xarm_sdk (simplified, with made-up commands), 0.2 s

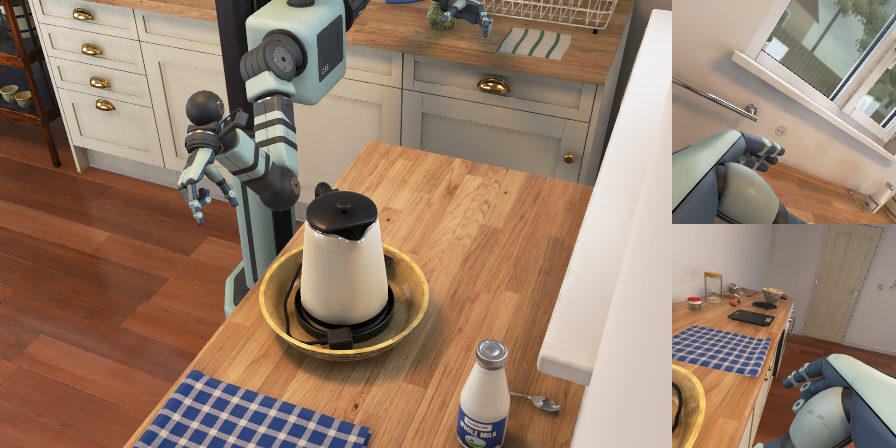R 225 -684 166, 60 -22 -77, -23 -97 10, 47, tips 13 -1 105, 13 80 106, 5 37 62, -8 34 55. L 451 51 269, 11 -99 -10, -99 -11 5, 81, tips 13 10 103, 18 -89 104, 3 -89 105, -11 -90 102. Camera 893 -1556 951, -35 71 -61, 91 42 -3
right.set_servo_cartesian([224.9, -684.4, 165.9, 172.7, -39.2, -8.8])
right.set_gripper_position(495)
right.move_thumb(12.5, -1.2, 104.7)
right.move_index(12.6, 80.1, 105.6)
right.move_middle(5.5, 36.6, 62.2)
right.move_ring(-8.3, 33.7, 55.5)
left.set_servo_cartesian([450.7, 51.1, 268.6, 154.2, -83.6, -57.9])
left.set_gripper_position(850)
left.move_thumb(12.6, 10.3, 103.3)
left.move_index(17.8, -89.0, 104.3)
left.move_middle(3.3, -89.5, 105.3)
left.move_ring(-10.6, -90.1, 102.1)

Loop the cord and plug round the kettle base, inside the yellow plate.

right.set_servo_cartesian([217.0, -688.4, 170.1, 172.9, -40.0, -10.1])
right.set_gripper_position(615)
right.move_thumb(12.5, -10.1, 103.7)
right.move_index(12.6, 88.6, 104.0)
right.move_middle(4.7, 36.6, 62.9)
right.move_ring(-8.3, 33.3, 55.8)
left.set_servo_cartesian([450.8, 51.1, 268.5, 154.3, -83.6, -58.0])
